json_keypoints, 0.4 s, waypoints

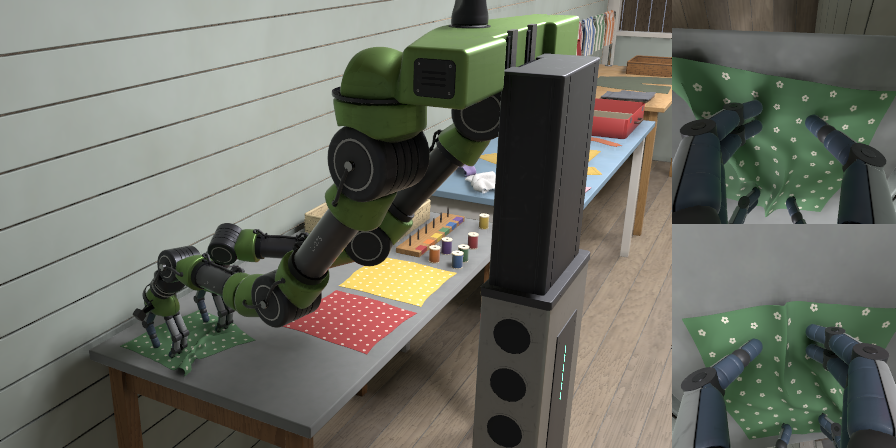R 693 -63 18, -1 0 -100, -98 20 1, 45, tips 0 -32 146, 12 31 147, -12 31 147. L 705 95 20, 0 0 -100, 100 -5 0, 45, tips 0 32 146, 12 -31 147, -12 -30 147. Base. Camera -451 1225 897, 49 -80 -35, -85 -52 -1
{"right": {"points": [694.0, -62.9, 137.7, 725.4, -69.4, 17.5, 661.3, -56.1, 17.9], "thumb": [0.0, -31.8, 145.6], "index": [11.5, 30.8, 146.7], "middle": [-11.5, 30.6, 146.8]}, "left": {"points": [705.4, 95.7, 140.2, 737.8, 93.6, 20.2, 672.8, 96.8, 20.3], "thumb": [0.0, 31.6, 145.8], "index": [11.5, -30.7, 147.1], "middle": [-11.5, -30.5, 146.9]}, "base": [0.0, 0.0, 0.000]}

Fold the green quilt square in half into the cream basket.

{"right": {"points": [693.3, -62.9, 134.1, 725.0, -69.5, 14.0, 660.5, -56.2, 14.3], "thumb": [0.0, -32.1, 145.6], "index": [11.5, 30.2, 146.6], "middle": [-11.5, 30.5, 147.1]}, "left": {"points": [704.6, 95.4, 136.2, 737.4, 93.3, 16.3, 672.0, 96.5, 16.2], "thumb": [0.0, 31.9, 145.9], "index": [11.5, -30.8, 147.1], "middle": [-11.5, -30.7, 146.9]}, "base": [0.0, 0.1, 0.000]}
